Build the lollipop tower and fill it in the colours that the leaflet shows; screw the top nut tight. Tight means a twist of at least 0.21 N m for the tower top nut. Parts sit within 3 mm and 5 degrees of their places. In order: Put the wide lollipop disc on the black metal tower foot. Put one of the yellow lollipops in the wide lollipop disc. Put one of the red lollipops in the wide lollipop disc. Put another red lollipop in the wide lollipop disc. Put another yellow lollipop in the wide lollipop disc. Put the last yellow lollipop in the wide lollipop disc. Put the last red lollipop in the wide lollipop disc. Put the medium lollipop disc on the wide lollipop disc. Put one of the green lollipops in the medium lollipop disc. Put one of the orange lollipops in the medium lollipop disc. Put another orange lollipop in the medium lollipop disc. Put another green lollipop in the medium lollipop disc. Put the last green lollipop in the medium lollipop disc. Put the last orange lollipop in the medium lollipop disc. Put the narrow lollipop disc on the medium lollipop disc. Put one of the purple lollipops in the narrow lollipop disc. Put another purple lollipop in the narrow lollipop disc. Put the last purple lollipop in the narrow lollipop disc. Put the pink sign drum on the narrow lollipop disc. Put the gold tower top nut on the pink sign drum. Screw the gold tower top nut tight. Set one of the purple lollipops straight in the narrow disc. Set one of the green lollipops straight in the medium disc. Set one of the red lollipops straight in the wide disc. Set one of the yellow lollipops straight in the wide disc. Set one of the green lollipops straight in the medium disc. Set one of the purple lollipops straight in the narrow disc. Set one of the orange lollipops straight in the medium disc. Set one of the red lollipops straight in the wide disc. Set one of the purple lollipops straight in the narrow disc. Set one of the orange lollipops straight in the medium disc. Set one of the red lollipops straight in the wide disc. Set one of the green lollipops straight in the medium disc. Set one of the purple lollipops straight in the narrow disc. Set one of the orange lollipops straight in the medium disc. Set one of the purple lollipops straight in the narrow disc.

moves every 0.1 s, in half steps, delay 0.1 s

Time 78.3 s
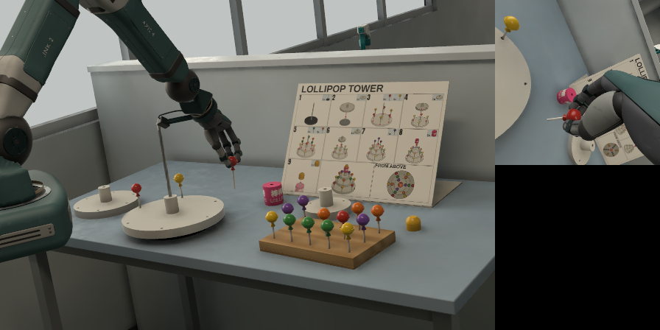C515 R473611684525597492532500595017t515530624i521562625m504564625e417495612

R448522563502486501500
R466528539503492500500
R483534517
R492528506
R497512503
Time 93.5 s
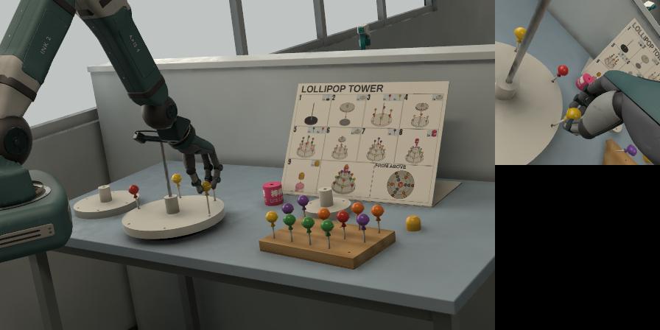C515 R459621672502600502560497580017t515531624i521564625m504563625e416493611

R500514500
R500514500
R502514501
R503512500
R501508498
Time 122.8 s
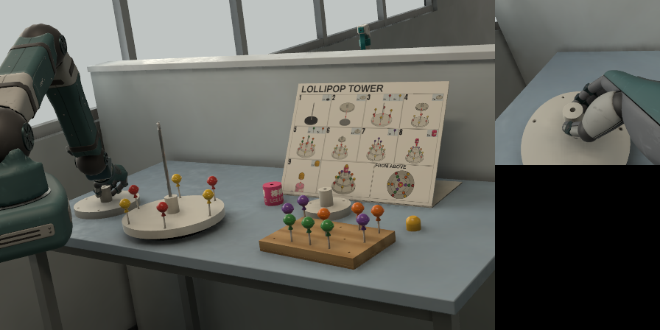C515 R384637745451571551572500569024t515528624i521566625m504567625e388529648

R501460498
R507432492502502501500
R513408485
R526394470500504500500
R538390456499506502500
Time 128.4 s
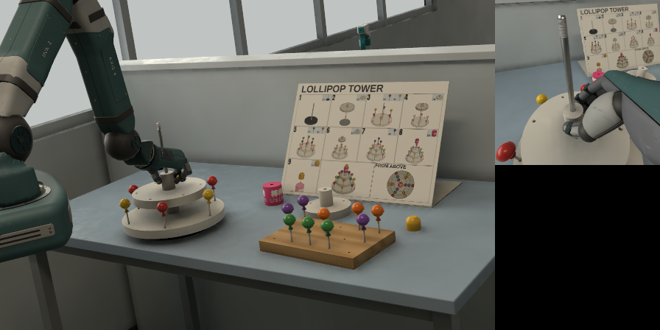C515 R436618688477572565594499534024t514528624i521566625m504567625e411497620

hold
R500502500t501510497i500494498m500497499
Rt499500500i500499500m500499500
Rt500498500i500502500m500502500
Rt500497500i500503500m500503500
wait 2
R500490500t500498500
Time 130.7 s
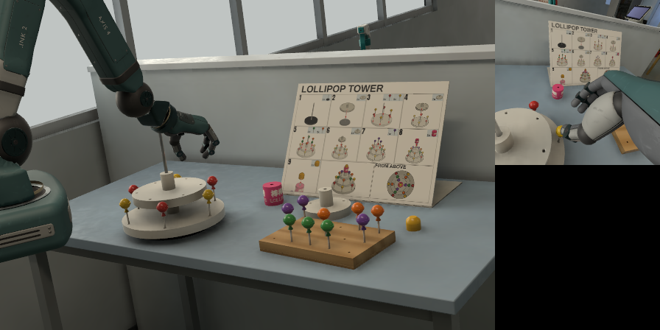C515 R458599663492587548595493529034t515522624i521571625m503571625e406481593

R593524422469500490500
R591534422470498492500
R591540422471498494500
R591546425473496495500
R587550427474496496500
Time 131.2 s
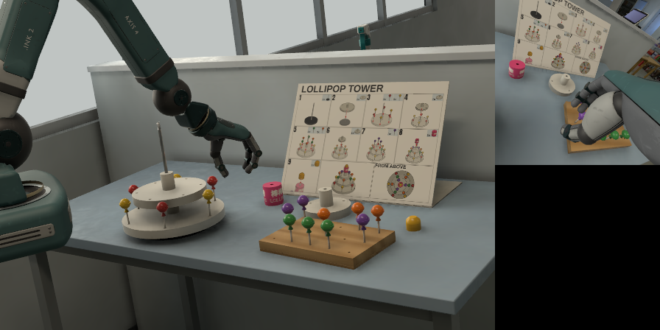C515 R482607642499597523595493532034t515522624i521571625m503571625e417484591

R581552430476494498500
R572546438479494497500
R557538449483494498500
R538536464489496498500
R520542480494498500500
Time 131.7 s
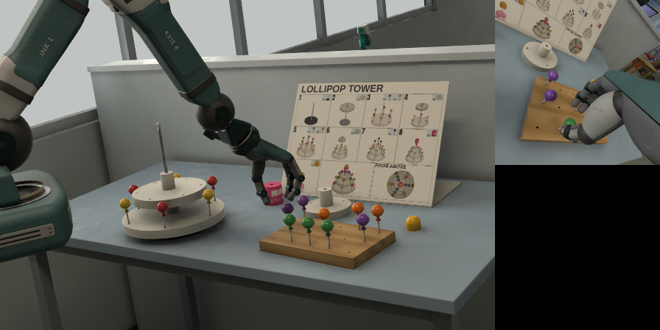C515 R501619625500600503593499538034t515522624i521571625m503571625e432493590

R509544489
R504540495
R501526498
hold
R500502500
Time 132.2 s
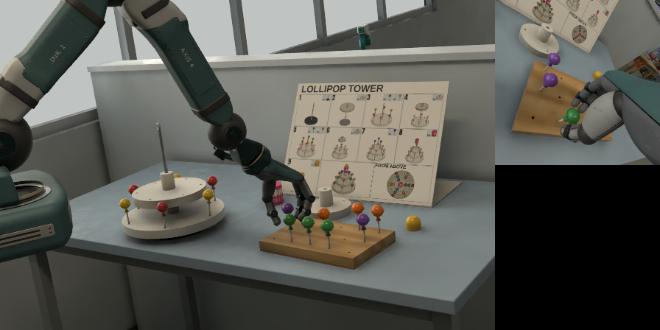C515 R504629623499600500592501538034t515522624i521571625m503571625e439499592

hold
hold
Rt500504500i500496500m501496500
hold
hold
Rt500503500i500497500m500496500
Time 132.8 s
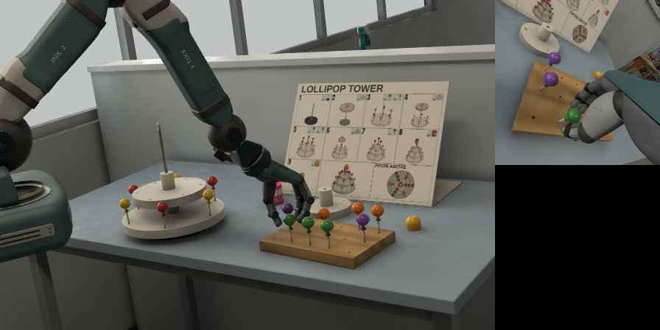C515 R504629623499600500592500538027t515525624i521568625m504568625e440500592

Rt500503500i500497500m500496500
Ri500497500m500496500
Rt500503500i500497500m500496500
Rt500503500i500497500m500496500
Rt500499500i500496500m500501500
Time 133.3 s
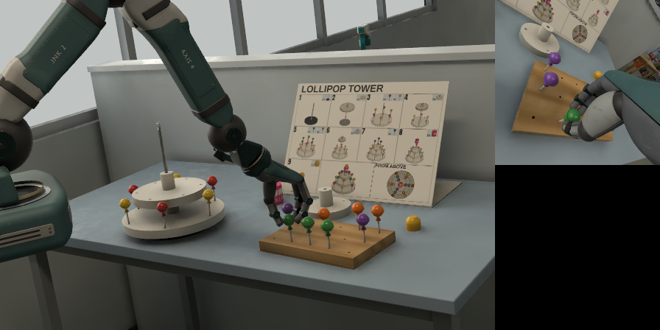C515 R504629623499600500592500538020t516528624i521564625m504563625e440500592

Rt499500500i500501500m499500500
Rt500505499i500499500m500499500
Rt500508498i500498499m500497499
R500490500t500504499i500498499m500498499
R500474500t500503499i500497499m500498499
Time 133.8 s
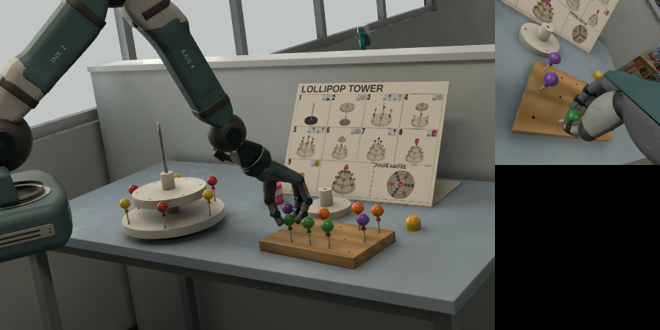C515 R504629623499600500592501538019t515529624i521563625m504563625e440500592

R497452503t500504499
R491432511500496500500
R478426529500492500500
R458434551500486500500
R445444574500480500500
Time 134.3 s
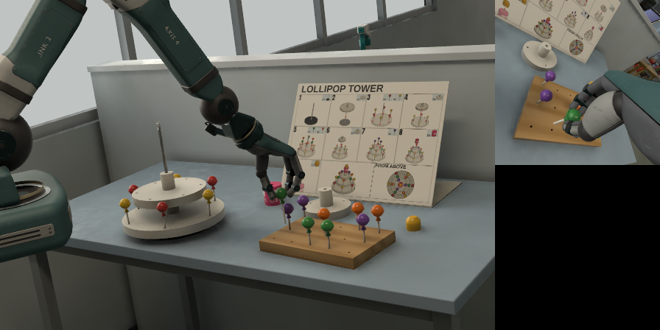C515 R500614627500600500591500542019t515529624i521563625m504562625e430491590

R436448587500476500500
R429454595500474500500t500505499i500497499m500498499
R427458598502474501500t500506499
R424466601502474501500t500507499i500496499m500497499
R421474604502472501500
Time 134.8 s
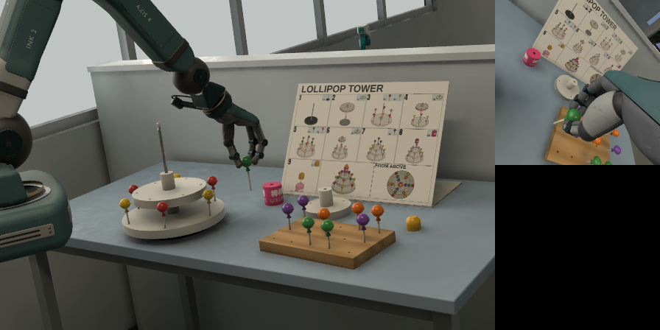C515 R483601650500600500579500561018t515529624i521563625m504562625e416485593

R420482605499472502500
R420490605502474501500
R421496604502474501500
R425498596502476501500
R437506580502480501500
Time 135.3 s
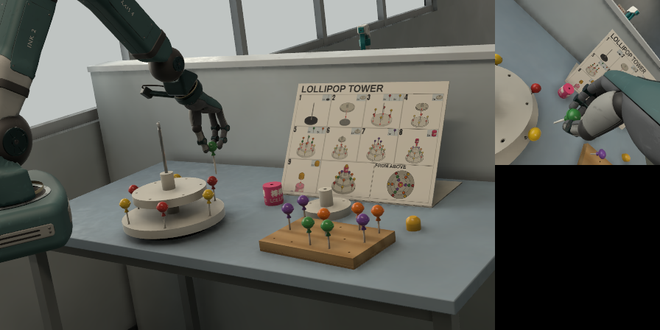C515 R464598677500600500561500579018t515530624i521563625m504562625e410485600

R453514560502486501500
R472524536502492501500
R486532517t500505498
R492528506t500504499i499497500
hold
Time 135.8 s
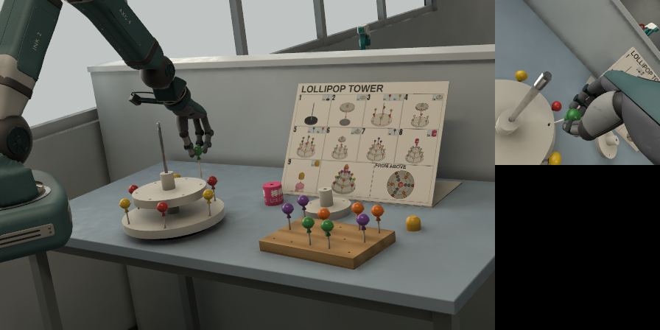C515 R456603688500600500554500584018t515529624i521563625m504562625e409488608

hold
R500500500m501498500
hold
R500502503499500502500
R499506507493498505500
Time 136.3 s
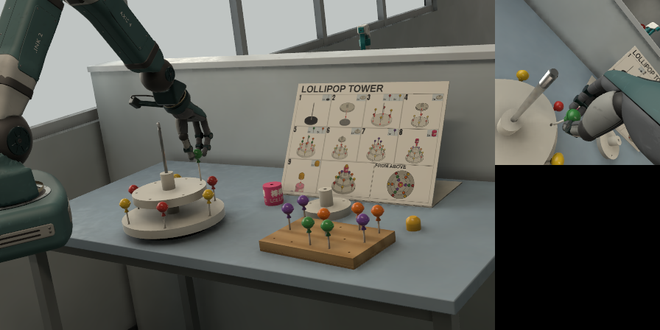C515 R455604688500600500554500584019t515529624i521563626m504562625e409489609

R499508507490498505500
R499504504
hold
hold
hold
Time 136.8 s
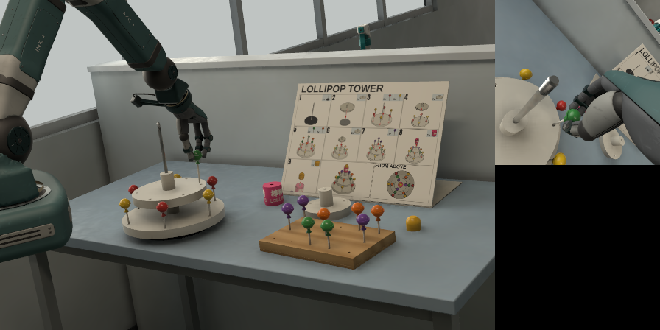C515 R455605689497600496553505584019t515529624i521563626m504562626e410491611

R500500500500498497500
R500500500498494496500
R500500500498492496500
R500502500498494496500
R500500500500496497500
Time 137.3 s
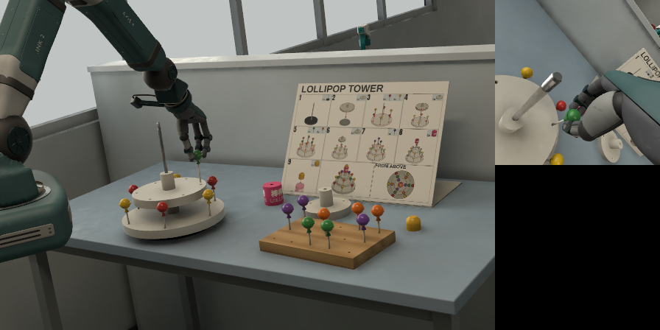C515 R455605689500600495550505587019t515529624i521563626m504562626e410491611

hold
hold
hold
R498506499
R498512499
R500514500
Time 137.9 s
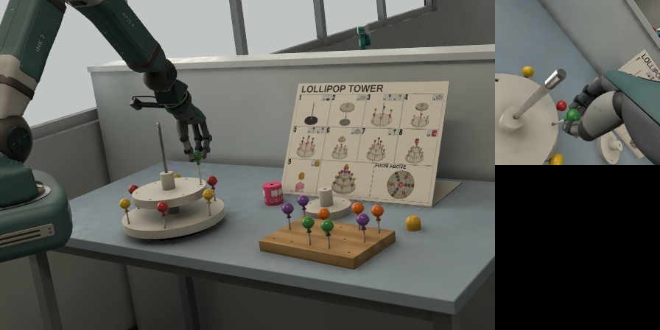C515 R455606689501600495549504587019t515529624i521563626m504562626e410491611

R500514500
R500512500
R500512500
R502508501
R502504501
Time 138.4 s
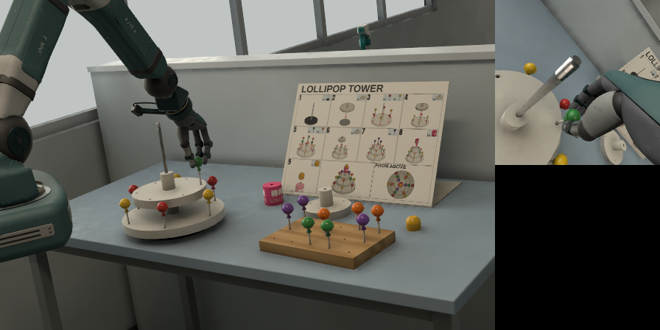C515 R455610689501600495549504587019t515529624i521563626m504562626e411492613

R502502501
hold
R500502500
R501502498
hold
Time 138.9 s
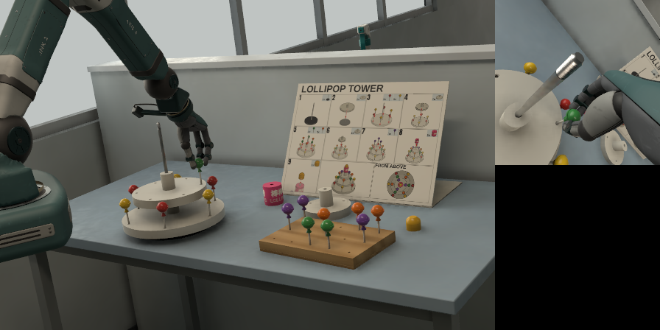C515 R455610689501600495549504587019t515529624i521563626m504562626e412493614

hold
R500500500
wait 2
R499500504500496497500
R498500509500492494500
R498500511501492496500
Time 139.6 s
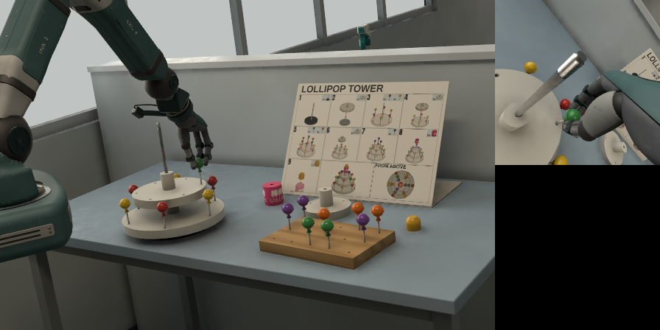C515 R455610690502600494547504588019t515529624i521563626m504562626e412493614

R498500514501494496500
R497500519500494497500
R495500522
R492500522500496500500
R492500519
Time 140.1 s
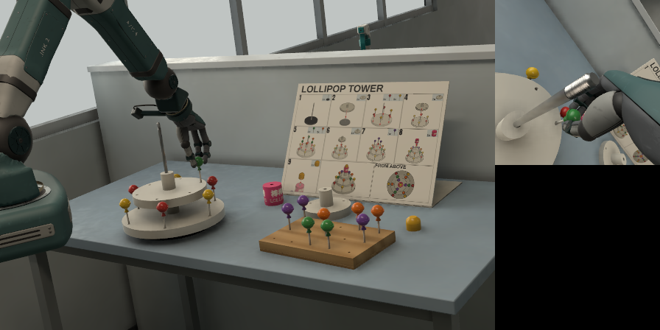C515 R454611695505600495542503591018t515529624i521563626m504562626e412494616

R493500515501498498500
R494500510
R498500506500498500500
R499500502500500500500
hold
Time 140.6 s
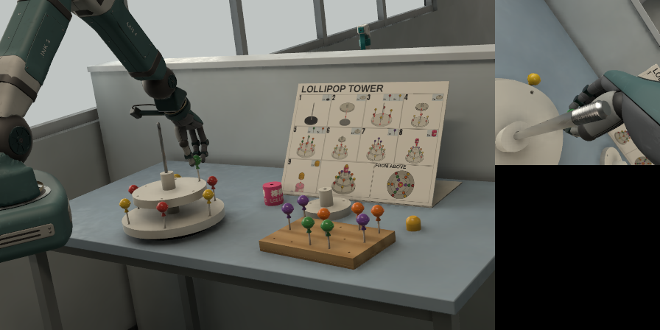C515 R453611698505600495541502591018t515529624i521562625m504562625e411495618

hold
R500500503502502501500
R500500503503504503500
hold
Rt501504499i501498499m499498499
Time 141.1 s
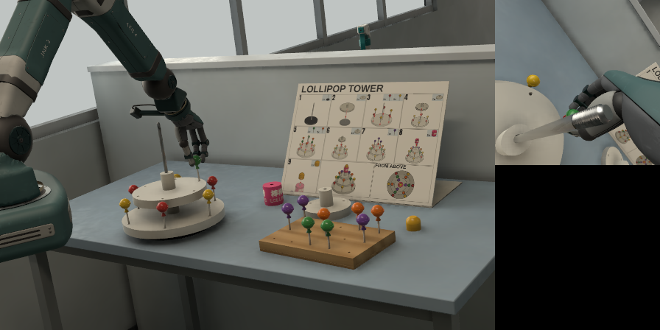C515 R453611698504600496543502590017t515530624i521562625m505561625e411496618

hold
hold
R501500498502502501500
R503498497504504501500
hold
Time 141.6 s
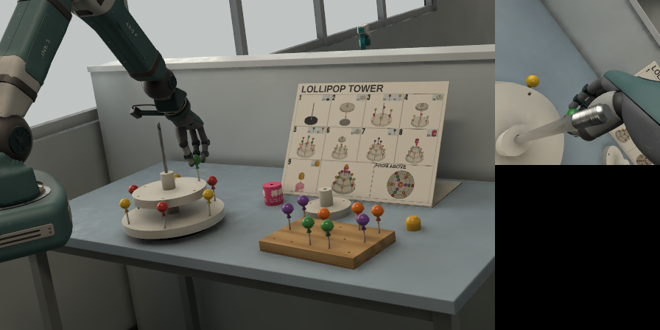C515 R453611698504600497544501590017t516529624i522562625m503561625e411496618

R501500498
hold
hold
Rt500503499i499498499m501499499
Rt500501500i500499500m500499500
Rt500499500i500501500m500501500
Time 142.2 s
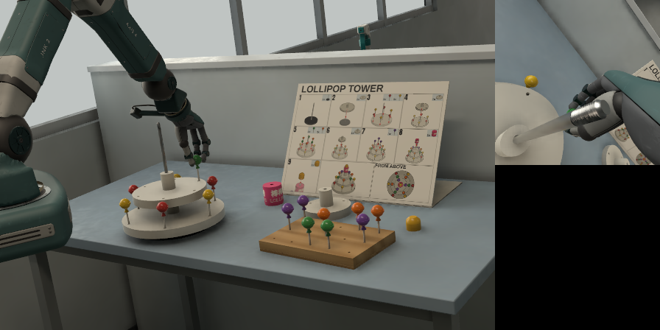C515 R453611698504600498544500590018t516529624i522562625m503562625e411495617

Rt500497500i501503500m499503500
Rt500495500i500505500m500505500
Rt500493500i500507500m500509500
Rt500496500
Ri499504500
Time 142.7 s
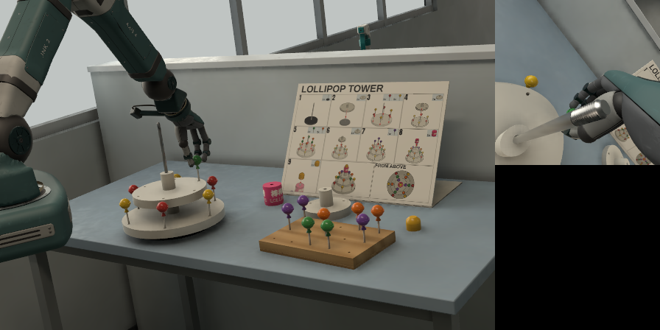C515 R453611698504600498544500590028t516524624i522567625m503567625e411495617

R500496500m501501500
R500482500
R501468498
R508460491500502500500
R518462482500504500500
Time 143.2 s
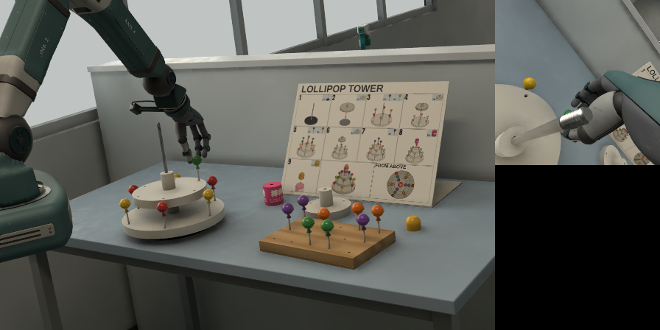C515 R454607698504600498544500590034t515522624i521571625m504571625e410494616

R538476462500510500500
R558492442502518501500
R574498426502522501500
R584500414502526501500
R589502408500528503500
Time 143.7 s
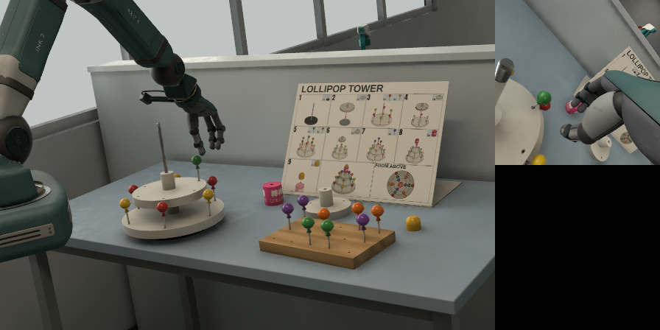C515 R465602686503600498555499584034t515522624i521571625m504571625e412490608

R592506405499528502500
R592514405500528500500
R591518407500528500500
R591524407500526500500
R591530407500526500500
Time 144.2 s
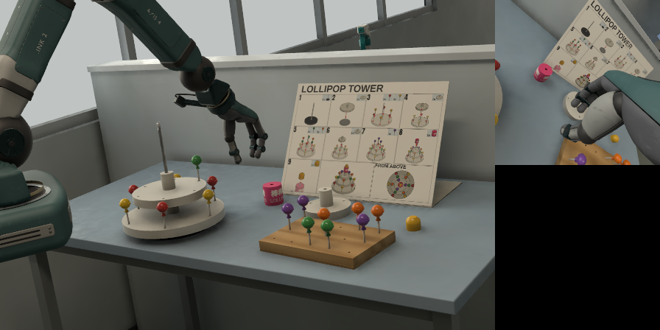C515 R488604662501600499575500567034t515522624i521571625m504571625e420489600

R588536407500526500500
R587540408500526500500
R585544410500526500500
R581544414500524500500
R570536425501520498500
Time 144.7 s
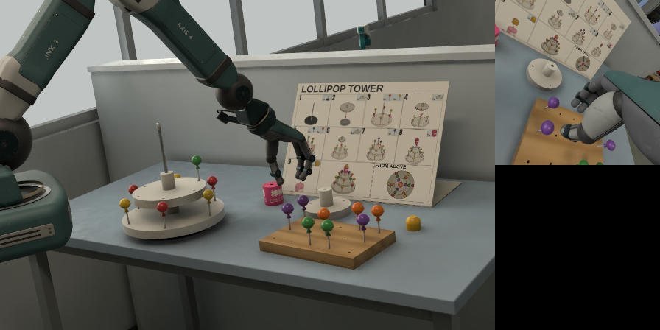C515 R510614638500600499588501547034t515522624i521571625m504571625e434496595

R555532439501516498500
R535536462
R518542482500504500500
R507542492
R501536496
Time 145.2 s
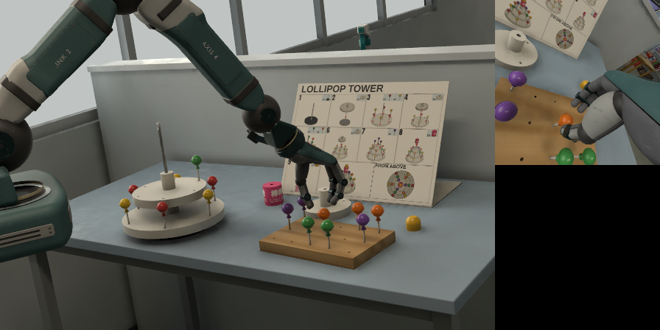C515 R522624626499600500594501535034t515522624i521571625m504571625e444504592

R500522497
hold
hold
hold
Rt500505500i500496500m500495500
hold
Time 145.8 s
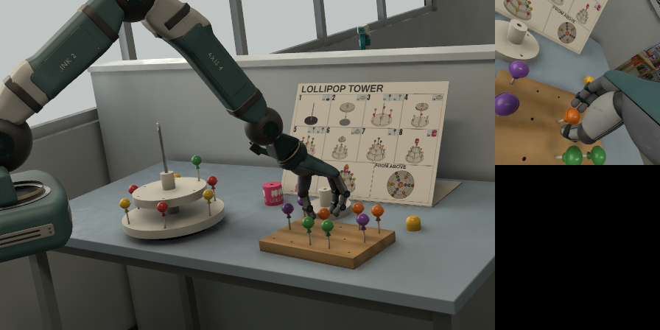C515 R522629625500600500594500535034t515522624i521571625m504571625e446507592

Ri500496500m500495500
Rt500504500i500496500m500495500
Rt500503500i500496500m500495500
Rt499503500i500496500m500495500
Rt499499500i500496500m500495500
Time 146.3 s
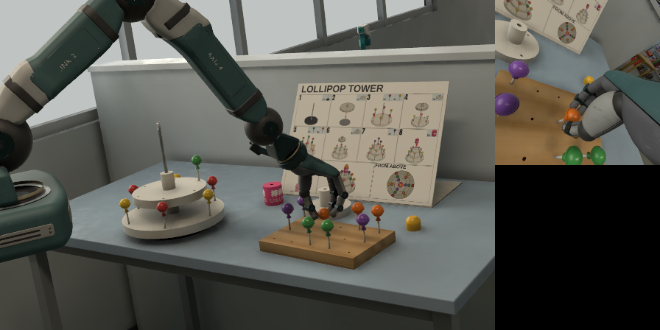C515 R522629625500600500594500535021t516528624i521565625m504564625e446507592

Rt500501500i501500500m500499500
Rt500505499i500499499m500499499
Rt501510498i500497499m500499499
R500492500
R500476500i500495499m500497499
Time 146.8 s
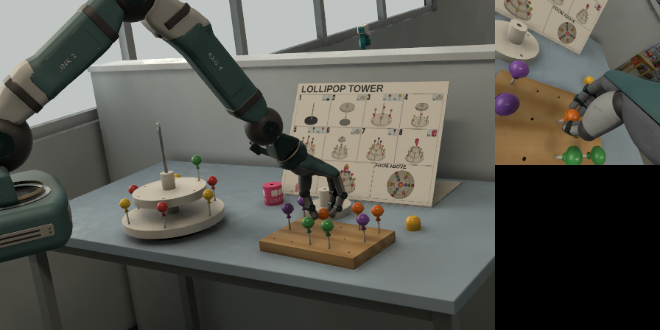C515 R522629625500600500594500535019t515529624i521564625m504562626e446507592

R496454502m500496499
R489434504500498500500
R470428511500494500500
R443436520500492500500
R420446529500488500500
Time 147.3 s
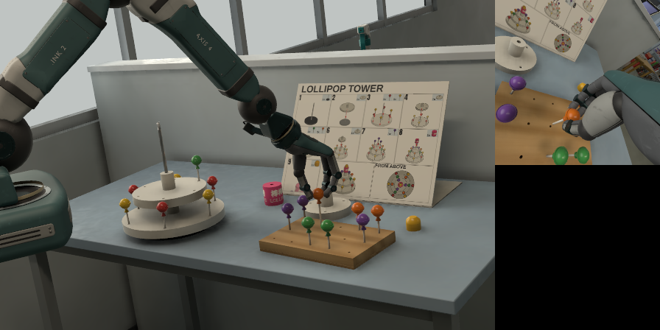C515 R519616626500600500593500537018t516529624i521563625m504562626e439498590

R405454537500486500500
R398458542499482502500
R394460546499480502500
R393464553500480503500
R396470563500478503500
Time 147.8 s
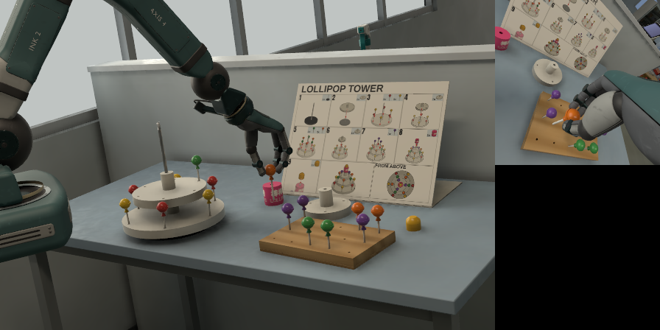C515 R495604636501600500587500550018t516529624i521563625m504562626e420485589

R401476576499474502500
R406482585500472500500
R411490592502472501500
R415496596500472503500
R421500598500472503500
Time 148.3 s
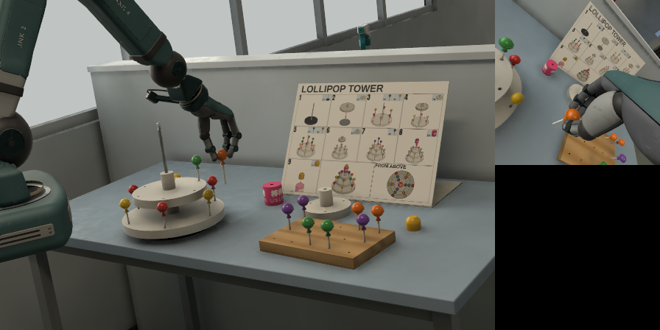C515 R470598655501600500572500569018t516529624i521563625m504562626e408481591

R426502592502476501500
R439506577502480501500
R456514554502486501500
R471526533502492501500
R486530517
